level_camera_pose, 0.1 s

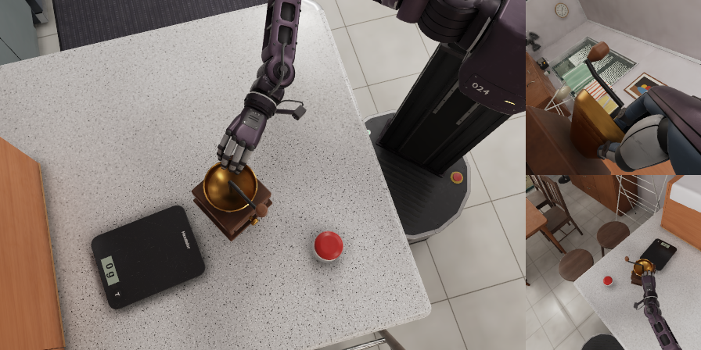R -56 880 286, -41 66 -63, -17 -74 -65, 0, tips 13 33 104, 18 43 105, 5 44 105, -10 53 103, -23 49 91. Camera 1054, 0 96 29, 100 0 0
R486720322459566437483426435000t500500500i500500500m500500500r500500500l500500500

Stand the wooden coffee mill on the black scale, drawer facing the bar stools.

R480718317455567441477427436000t507542469i498480489m499490495r500492497
